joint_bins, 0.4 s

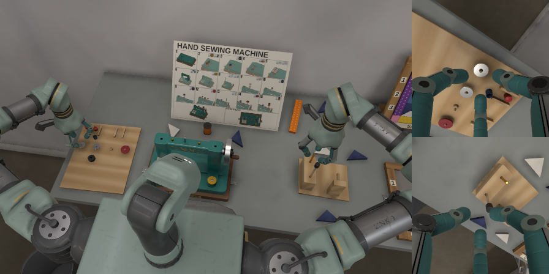R joints 108 65 -101 113 -118 112 -87, 428 -352 208, 0 -1 -100, 14 -99 1, 30, tips 0 -23 146, 19 11 147, -20 12 147. L joints 89 67 -104 95 -118 90 63, 465 443 63, 0 0 -100, 47 88 0, 37, tips 0 26 146, 23 -13 146, -23 -13 147. Torso joints 408. Base. Camera -129 -91 1047, 56 7 -83, 14 -99 1

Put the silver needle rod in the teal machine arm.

124 132 128 126 127 124 128 54 128 128 128 128 128 128 128 128 128 128 128 128 128 128 128 128 66 128 128 128 128 128 128 128 128 128 128 128 128 128
